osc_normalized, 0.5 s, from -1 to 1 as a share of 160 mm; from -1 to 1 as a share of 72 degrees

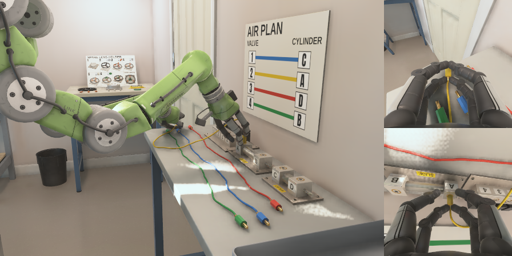R 646 3 65, 55 9 -83, -19 98 -1, 27, tips 18 -21 146, 18 21 146, -18 13 147, -18 -4 147. L 538 392 28, 44 75 -50, 86 -50 0, 0, tips 18 6 145, 18 -5 145, -18 -8 147, -18 10 147. Base. Camera 253 -830 321, 27 93 -24, 96 -28 -1

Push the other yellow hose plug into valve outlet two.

[0.000, 0.000, 0.000, 0.000, 0.000, 0.000, 0.57, 0.000, 0.000, 0.000, 0.000, 0.000, 0.000, 0.000, 0.000, 0.000, 0.000, 0.000, 0.000, 0.074, -0.171, 0.356, -0.241, -0.113, 0.216, 1.00, 0.000, -0.091, -0.072, 0.000, 0.110, -0.119, 0.000, 0.111, -0.126, 0.000, -0.114, -0.124, 0.000, 0.000, 0.000]
